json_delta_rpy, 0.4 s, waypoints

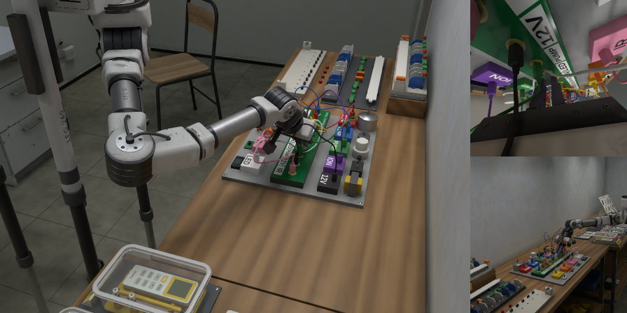R 669 116 57, 19 62 -76, -95 30 1, 11. Base. Camera 799 -908 677, -25 80 -55, 95 30 0

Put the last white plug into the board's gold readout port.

{"arm": {"position": {"x": -0.2, "y": 0.5, "z": -11.2}, "rotation": {"roll": -0.6, "pitch": 0.7, "yaw": 0.0}, "grip": 0.00}, "base": {"forward": 0.0, "left": 0.1, "turn_left": 0.0}}
